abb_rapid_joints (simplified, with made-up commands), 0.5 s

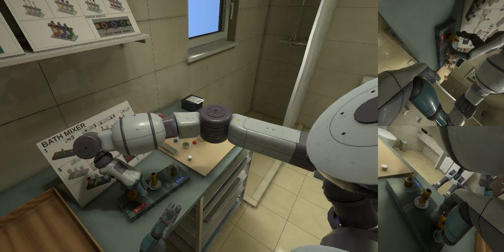R joints 128 -7 -95 52 120 -115 -135, 722 184 872, 0 0 -100, -95 -32 0, 44, tips 21 26 153, 33 89 155, 9 90 154. L joints 26 28 21 137 108 -71 114, 503 179 972, 7 -85 52, -45 44 78, 119, tips 21 14 152, 30 -130 154, 6 -130 154. Torso joints 288. Base. Camera 236 388 1504, 56 -61 -56, -75 -67 -1
T_ROB_R: MoveAbsJ [128.0,-6.9,-94.6,52.4,120.3,-115.2,-134.6], v10, fine, tool0;
T_ROB_R: g_MoveTo 43.5;
T_ROB_R: Set_thumb [21.4,25.9,153.2];
T_ROB_R: Set_index [33.3,89.5,154.7];
T_ROB_R: Set_middle [9.2,90.2,154.0];
T_ROB_L: MoveAbsJ [26.2,27.7,21.0,136.7,108.4,-70.8,114.0], v10, fine, tool0;
T_ROB_L: g_MoveTo 119.0;
T_ROB_L: Set_thumb [21.4,13.6,151.9];
T_ROB_L: Set_index [29.9,-129.6,153.6];
T_ROB_L: Set_middle [5.8,-130.1,154.5];
Set_torso [288.1];
Set_base [0.0,0.0,0.0];

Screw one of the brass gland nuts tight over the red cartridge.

T_ROB_R: MoveAbsJ [127.8,-6.5,-94.1,52.5,120.9,-114.4,-132.2], v10, fine, tool0;
T_ROB_R: g_MoveTo 29.1;
T_ROB_R: Set_thumb [21.6,33.8,153.2];
T_ROB_R: Set_index [33.3,80.3,154.7];
T_ROB_R: Set_middle [9.2,83.1,154.0];
T_ROB_L: Set_thumb [21.4,13.5,151.9];
Set_base [0.0,-0.1,0.0];
